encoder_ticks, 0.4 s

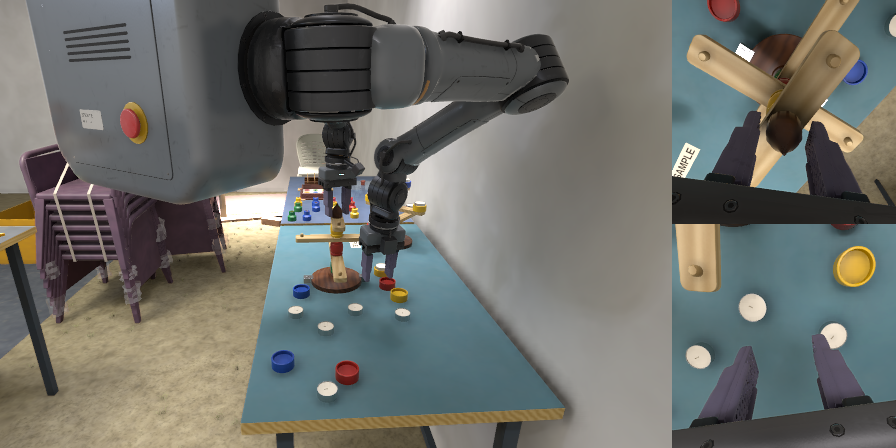R joints 94 34 -126 114 -50 -13 -66, 407 -148 924, 9 11 -99, 77 -64 0, 50. L joints 108 4 -130 85 -53 21 -131, 521 37 1020, 0 0 -100, -85 53 0, 42. Torso joints 517. Base. Camera -364 -499 1336, 81 49 -33, 52 -85 1
3116,2434,617,3342,1479,1898,1296,50,3281,2090,574,3012,1442,2292,561,42,517,0,0,2048

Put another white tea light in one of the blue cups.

3116,2434,617,3342,1479,1898,1296,50,3278,2156,600,3022,1398,2277,526,53,517,0,0,2048
